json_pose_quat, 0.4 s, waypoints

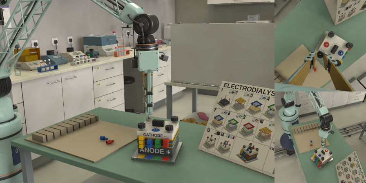R 844 -185 1016, 0 0 -100, 25 -97 0, 28. Base. Camera 1005 -1465 1397, -15 96 -23, 99 15 -3
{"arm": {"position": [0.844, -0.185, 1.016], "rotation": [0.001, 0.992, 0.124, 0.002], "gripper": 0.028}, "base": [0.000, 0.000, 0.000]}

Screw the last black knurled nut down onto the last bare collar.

{"arm": {"position": [0.845, -0.184, 1.002], "rotation": [0.000, 0.992, 0.124, 0.002], "gripper": 0.022}}
